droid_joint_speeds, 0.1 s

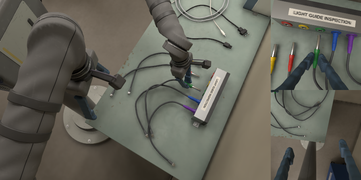R joints 111 40 -78 116 -112 132 -146, 392 -139 327, 0 0 -100, 0 -100 0, 124. L joints 88 21 -101 78 -123 75 -158, 674 63 48, 31 -10 -95, -31 -95 0, 10. Camera 570 -287 829, -13 33 -93, 98 21 -7

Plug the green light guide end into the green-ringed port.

[0.00, 0.00, 0.00, 0.00, 0.00, 0.00, 0.00, 0.00, 0.00, 0.00, 0.00, 0.00, 0.00, 0.00, 0.00, 1.00]
